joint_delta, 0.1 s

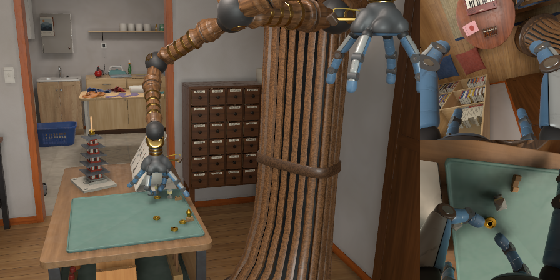R joints 78 67 -141 107 46 -55 33, 396 -375 32, -1 0 -100, 94 35 -1, 35, tips 0 -27 163, 146 0 158, 0 27 163, -143 0 160. L joints -15 89 74 118 -97 -105 -13, 472 564 607, 0 0 -100, 0 -100 0, 195, tips 0 110 179, 110 0 179, 0 -110 179, -110 0 179. Torso joints 599. Base. Camera 1467 983 721, -69 -67 -25, -70 72 1

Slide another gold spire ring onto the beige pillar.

R497485495477492510496501t500500500i500500501m500500500r497500497 B500500500
